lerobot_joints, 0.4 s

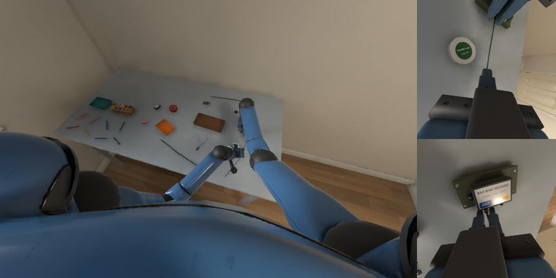R joints -13 38 53 -12 -101 19, 611 -142 837, -12 -24 -96, -12 -96 25, 15. L joints -36 1 100 13 -57 36, 469 -118 843, 44 -55 -71, -10 -81 57, 0. Torso joints 680. Base. Camera 97 13 1590, 50 9 -86, 17 -98 0
{"right_j1.pos": -12.7, "right_j2.pos": 38.1, "right_j3.pos": 53.3, "right_j4.pos": -11.9, "right_j5.pos": -101.0, "right_j6.pos": 18.9, "right_grip.pos": 15, "left_j1.pos": -35.9, "left_j2.pos": 0.6, "left_j3.pos": 99.7, "left_j4.pos": 13.1, "left_j5.pos": -57.3, "left_j6.pos": 35.7, "left_grip.pos": 0, "t1.pos": 680.3, "forward.pos": 0.0, "left.pos": 0.0, "turn_left.pos": 0.0}

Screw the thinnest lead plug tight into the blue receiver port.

{"right_j1.pos": -15.4, "right_j2.pos": 40.7, "right_j3.pos": 47.3, "right_j4.pos": -18.2, "right_j5.pos": -100.8, "right_j6.pos": 21.8, "right_grip.pos": 0, "left_j1.pos": -35.9, "left_j2.pos": 0.5, "left_j3.pos": 99.8, "left_j4.pos": 13.3, "left_j5.pos": -57.3, "left_j6.pos": 35.6, "left_grip.pos": 0, "t1.pos": 680.4, "forward.pos": 0.0, "left.pos": -0.1, "turn_left.pos": 0.0}
